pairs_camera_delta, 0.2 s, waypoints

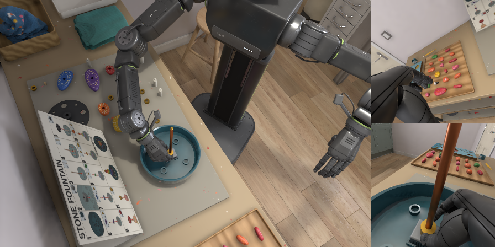R -59 108 1085, 39 25 89, 42 81 -41, 9, tips 13 23 104, 13 54 105, 5 36 59, -8 33 53, -18 33 48. L 391 94 829, -7 47 88, 55 -71 43, 81, tips 13 10 103, 18 -89 104, 3 -90 105, -11 -90 102, -24 -88 86. Base. Camera 1068, 7 -47 -88

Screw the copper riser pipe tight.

R: position x=-1 y=-3 z=+1 rotation rx=-2.3 ry=+12.3 rz=+22.8 grip=-9 thumb thumb_x=+1 thumb_y=+15 thumb_z=-4 index index_x=+1 index_y=-14 index_z=-5 middle middle_x=+0 middle_y=+0 middle_z=-2 ring ring_x=+0 ring_y=+0 ring_z=-2 little little_x=+1 little_y=+0 little_z=-2 | L: position x=+0 y=-1 z=+0 rotation rx=-0.1 ry=+0.1 rz=-0.1 | base forward=+0 left=+0 turn_left=+0.0
